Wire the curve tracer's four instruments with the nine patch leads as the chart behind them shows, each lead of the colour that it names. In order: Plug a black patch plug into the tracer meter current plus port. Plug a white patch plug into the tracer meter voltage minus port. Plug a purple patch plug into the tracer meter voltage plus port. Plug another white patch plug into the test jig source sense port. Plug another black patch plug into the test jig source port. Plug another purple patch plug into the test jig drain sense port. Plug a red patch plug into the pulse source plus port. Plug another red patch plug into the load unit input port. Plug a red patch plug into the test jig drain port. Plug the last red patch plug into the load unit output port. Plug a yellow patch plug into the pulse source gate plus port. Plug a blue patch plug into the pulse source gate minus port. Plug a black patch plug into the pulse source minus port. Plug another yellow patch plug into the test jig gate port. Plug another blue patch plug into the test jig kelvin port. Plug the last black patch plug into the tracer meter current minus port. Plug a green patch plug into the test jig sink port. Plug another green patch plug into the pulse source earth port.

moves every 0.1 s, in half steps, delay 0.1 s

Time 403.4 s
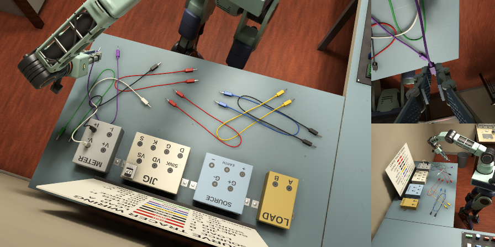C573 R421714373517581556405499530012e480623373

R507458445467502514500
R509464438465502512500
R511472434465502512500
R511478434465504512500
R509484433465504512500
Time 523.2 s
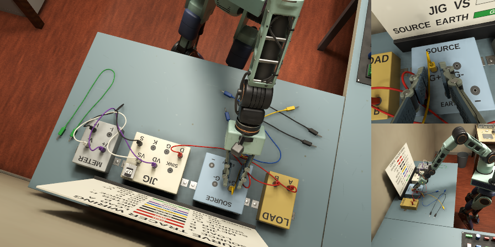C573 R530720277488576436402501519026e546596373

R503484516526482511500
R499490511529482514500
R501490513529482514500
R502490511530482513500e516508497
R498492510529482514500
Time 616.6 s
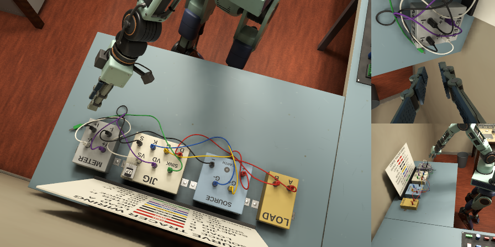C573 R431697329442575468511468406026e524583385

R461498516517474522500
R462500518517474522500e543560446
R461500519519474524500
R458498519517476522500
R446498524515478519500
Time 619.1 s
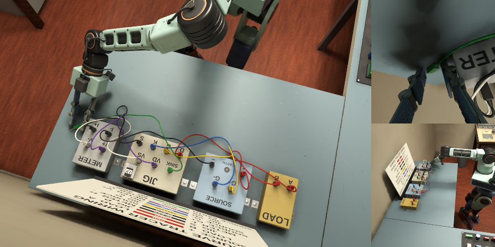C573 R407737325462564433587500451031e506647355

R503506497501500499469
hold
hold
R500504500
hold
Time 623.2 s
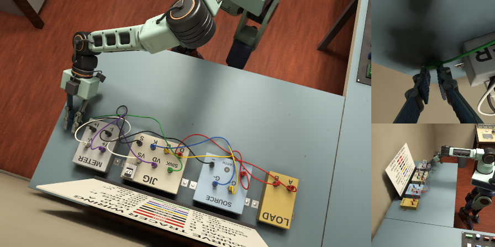C573 R401737322466563430590500457011e499650357

R501506504501500499493
hold
R498504504
hold
R499500501
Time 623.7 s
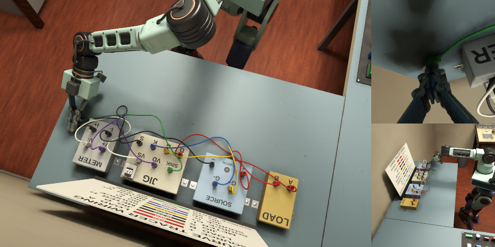C573 R401737322467564430590500457000e500649357

R499488501
R499474501
R500460500
R499456499
R500474500
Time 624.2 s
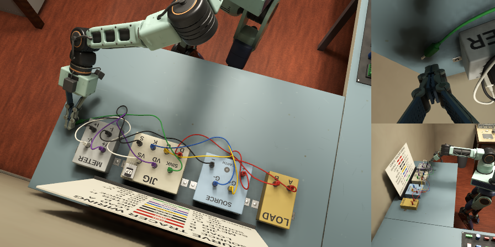C573 R401731323466564431590500456000e500646357

R501492499
hold
R500500500500500500532
R511500512500510500500
R523500525500524500500
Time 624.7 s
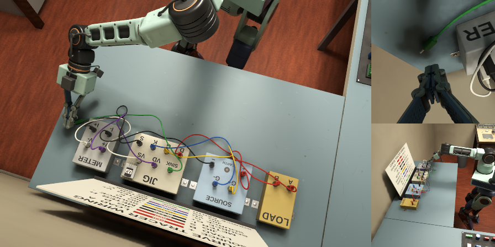C573 R401729323466564431590500456002e501644357

R530510527500530500500
R526528523500530500500
R518542514500522500500
R510540505
R504528502
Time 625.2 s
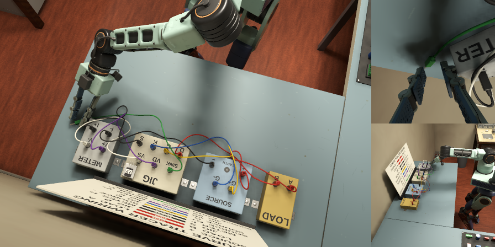C573 R408735329451564440577500436032e513643354

hold
hold
R502504496501500499490
R502504496501500499490
R502504496500500500490
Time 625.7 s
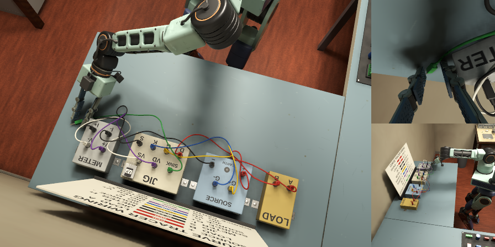C573 R408737329451564441577500436030e513645353

R501504499500498500475
hold
hold
R499502499
hold
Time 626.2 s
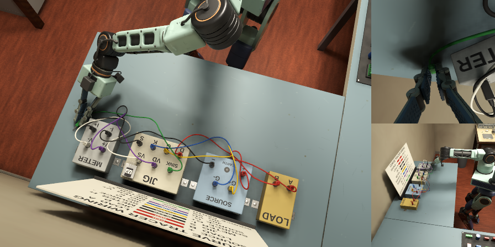C573 R408738329451564440577500437011e514645353

R499498499
R499486499
R499470499
R500458500
R499458501
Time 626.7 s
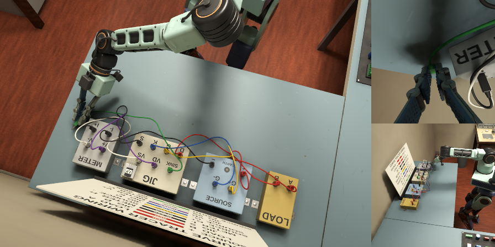C573 R408733328451564440577500437011e514643354

R500476500
hold
hold
hold
R500464508499504499500
R501428516497506494500
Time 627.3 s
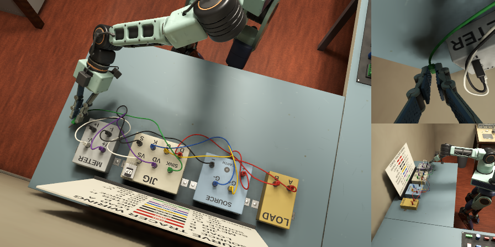C573 R408729328452564440578500437011e515638354

R503406521496512487500
R503406521494518481500e508402530
R505410520491522478500e511404536
R510416520490524474500e510404544
R516424521490526474500
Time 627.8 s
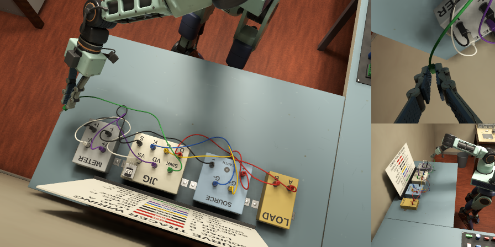C573 R409706334452567443567487427011e517615361

R521426524491526475500
R534430526491526475500
R544440528490526474500
R557456527490526474500e541438552
R568472528490524474500e545448548
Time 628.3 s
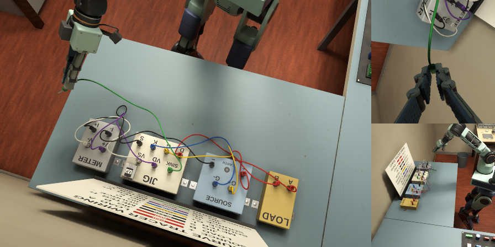C573 R417687341456573448542466416011e524592376

R577486523490524474500
R578494519490526474500
R580500509490526474500
R582500496490526474500
R582500483491524475500e548482535
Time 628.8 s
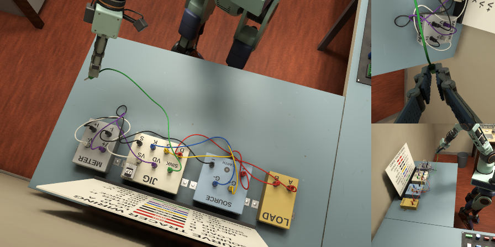C573 R437683346462578450512451414011e536579389

R578500476491524475500e548490527
R577500469490526474500e544494522
R576498465489526472500e542498516
R570498459490524474500
R569498454490524474500
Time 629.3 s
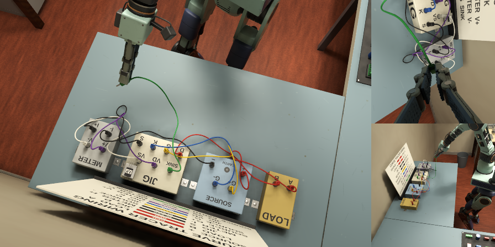C573 R458683340469582452479445419011e549576397

R566498451490526474500
R566498451490526474500
R567500448489526475500
R567498448487526474500
R565498450489524472500e531516496
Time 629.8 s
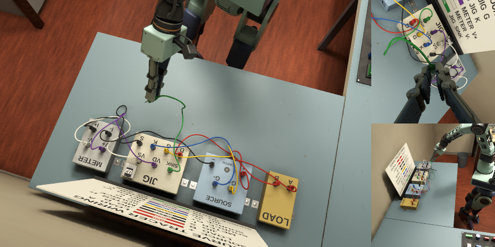C573 R477682327477584451448447433011e559579398

R565498450490524474500
R565498450490526474500
R567498448487526474500
R565498450489524475500
R565498450490524474500
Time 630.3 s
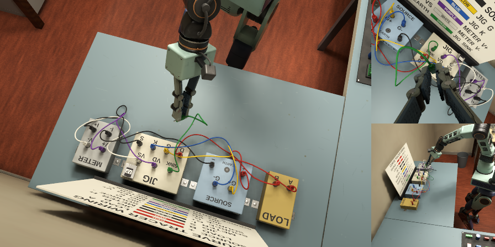C573 R495682313485583447423457454011e568583397

R565500450490526474500
R565504450489526475500e524518494
R564510451489524475500e525520491
R562520452490524474500
R558532454489526472500
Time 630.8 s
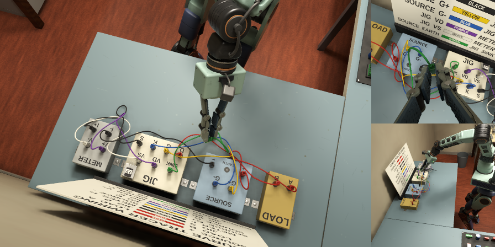C573 R512683299491581442406474478011e574588396

R552544459489526475500
R544564466490522477500e517538471
R535582474491520478500e519552461
R519588483494516484500e518556460
R506582495495510491500e518558463
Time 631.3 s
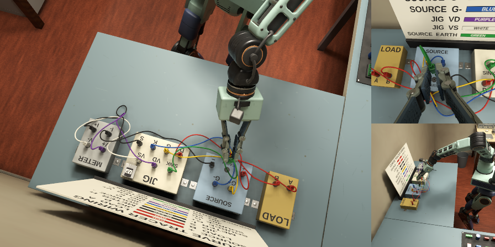C573 R526697289496577437400496501011e579598389

R500566500e516552470
R500550503499500499500e513540478
R500528503
hold
R500500500
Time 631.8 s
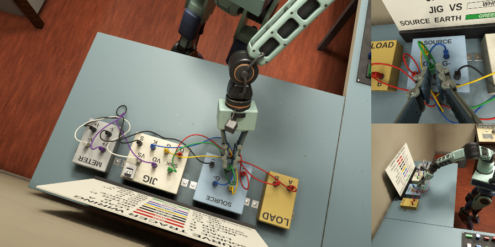C573 R527713288496576435400500506011e582609382

hold
hold
hold
R499510501
R500522503501502499500
R500528503
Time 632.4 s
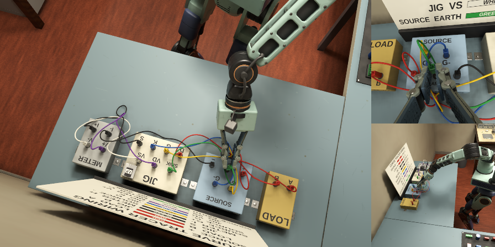C573 R527715288496576435400500506011e582610381

R500526500
R500524500e509526492
R501522501
hold
R500508500
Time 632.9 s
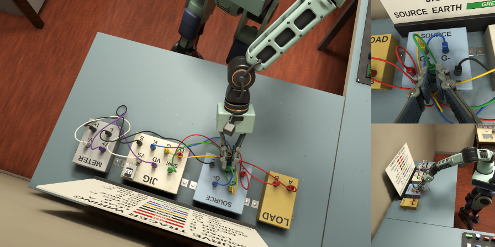C573 R527721288496576435400501507011e584615379

hold
hold
R500512500
R500518500
R499524499503500500500
R499528499
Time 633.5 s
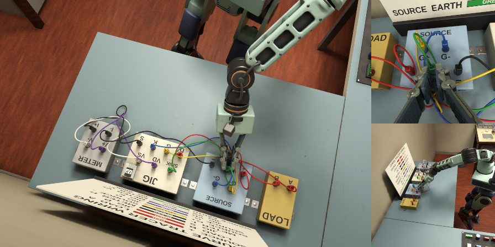C573 R527722288496576435400501507011e584617378

R499534499506500500500
R499534499
hold
hold
R500520500e499506496
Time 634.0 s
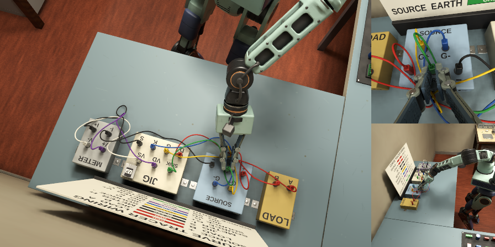C573 R527723288497576435400501506011e584618377

R500508500506500500500
R500500500503500500500
R500494500
hold
R499496501
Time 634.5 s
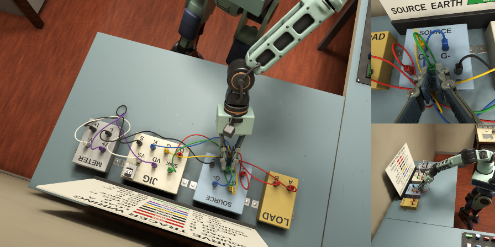C573 R527723288496577436400500507011e584617378

hold
hold
R499496501499500501515
hold
R499496501500500500500
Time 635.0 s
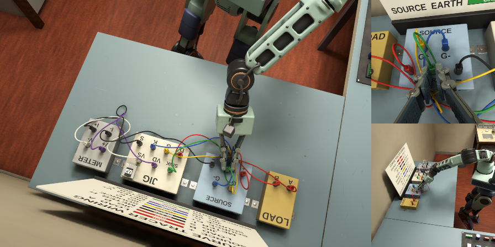C573 R527723288496576435400500506014e584617378

hold
hold
hold
Re487486498
R500502500e456456493
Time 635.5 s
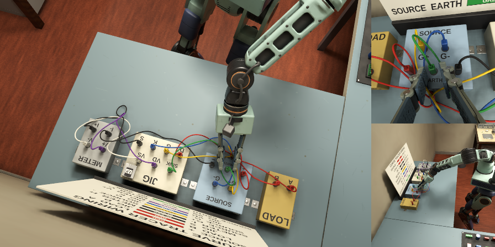C573 R527723288496577436400500506026e584617378

Re433436491
R500500500e425436492
Re427446493
Re427454493
Re428462495
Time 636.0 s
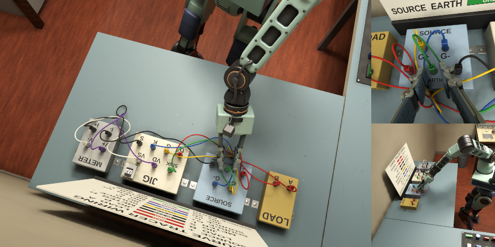C573 R527723288496576435400500506026e568603376

Re432468496
Re435474496
Re441478497
R500502500e444484497
Re445486498
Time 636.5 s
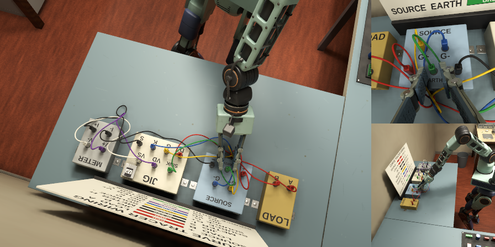C573 R527722288496576435400500506026e551595375

Re449488500
Re449490500
Re452494500
Re453494499
R501500501e453496499
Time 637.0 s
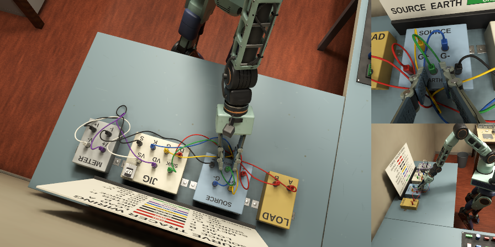C573 R527723288496576436400500506026e538593375

Re452498500
Re453500502
Re453502502
R501486513
R503464530
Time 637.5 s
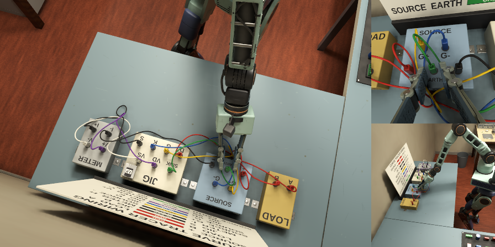C573 R527722289496576436400500506026e526592375

R509446549499506499500
R514438560496514501500
R522438564494520503500e561446566
R529440565493524504500e570452569
R535446566491528505500e574462568
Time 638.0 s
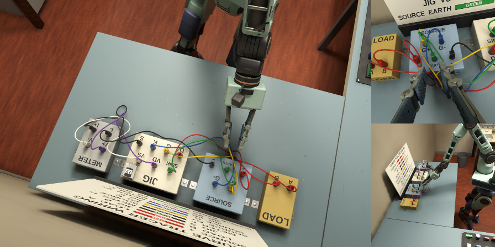C573 R531707303489574434401500517026e533580388

R540450566491528505500e567468569
R543454566491528505500
R544456568490530504500
R546460566493528504500
R546466561493526504500
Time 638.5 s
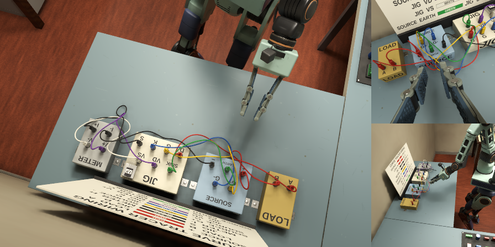C573 R542694322469567433409500541026e548571407

R541470555494522503500
R536474546497514503500
R523484528
R509494510499502501500
R503500500
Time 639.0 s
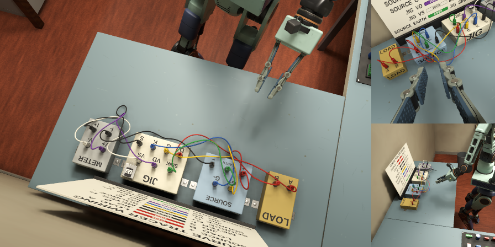C573 R550688333460564435415500553026e551569415

hold
hold
hold
hold
hold
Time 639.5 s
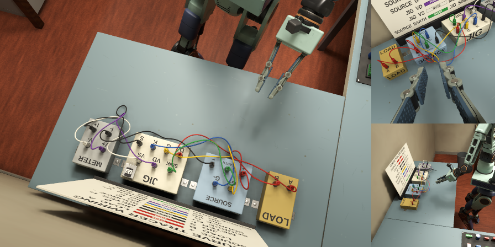C573 R551688333459564435415500553026e551569415

hold
hold
hold
hold
hold
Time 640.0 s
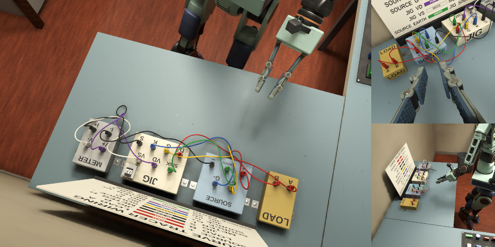C573 R551688333459564435415500553026e551569415

done
